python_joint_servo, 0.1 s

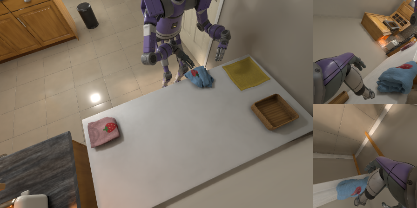R joints 77 29 -126 130 -37 -89 -29, 343 -20 824, 100 -3 0, 2 69 -73, 87, tips 15 -4 124, 21 98 125, 4 98 126, -13 99 122. L joints 13 20 14 119 92 -51 -64, 450 162 911, 54 -53 -65, -46 47 -76, 75, tips 15 -2 125, 21 -92 126, 4 -92 125, -13 -92 122. Torso joints 423. Base. Camera 1088 -532 1833, -46 11 -88, 39 92 -9
right.servo_j([1.343, 0.507, -2.204, 2.263, -0.653, -1.550, -0.504])
right.gripper.move(0.087)
right.move_thumb(0.015, -0.004, 0.124)
right.move_index(0.021, 0.098, 0.125)
right.move_middle(0.004, 0.098, 0.126)
right.move_ring(-0.013, 0.099, 0.122)
left.servo_j([0.229, 0.340, 0.236, 2.079, 1.604, -0.889, -1.110])
left.gripper.move(0.075)
left.move_thumb(0.015, -0.002, 0.125)
left.move_index(0.021, -0.092, 0.126)
left.move_middle(0.004, -0.092, 0.125)
left.move_ring(-0.013, -0.092, 0.122)
torso.move(0.423)
base.move(0.000, 0.000, 0.000)

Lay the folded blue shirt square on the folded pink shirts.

right.servo_j([1.302, 0.603, -2.185, 2.255, -0.810, -1.411, -0.384])
right.gripper.move(0.088)
right.move_middle(0.004, 0.099, 0.126)
right.move_ring(-0.013, 0.098, 0.122)
left.servo_j([0.169, 0.289, 0.243, 2.113, 1.605, -0.857, -1.149])
left.gripper.move(0.082)
left.move_thumb(0.015, 0.002, 0.125)
left.move_index(0.021, -0.096, 0.126)
left.move_middle(0.004, -0.096, 0.125)
left.move_ring(-0.013, -0.097, 0.122)
